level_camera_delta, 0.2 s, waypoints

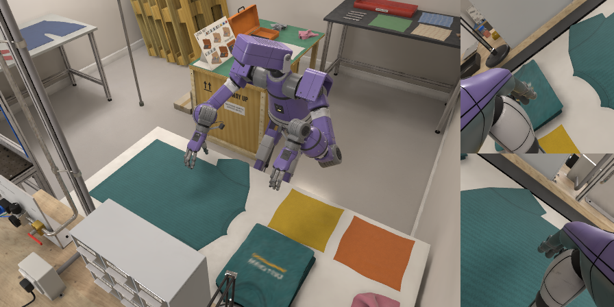R -166 1114 1208, 0 100 0, -58 0 -82, 96, tips 15 -12 123, 21 106 124, 4 106 125, -13 107 122. L 187 1047 1022, 0 100 0, 58 0 82, 96, tips 15 12 123, 21 -106 124, 4 -106 125, -13 -107 122. Base. Camera 2067, -1 67 75, 100 2 0

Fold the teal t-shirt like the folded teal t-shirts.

R500500500 L500500500500500500500 B517465502
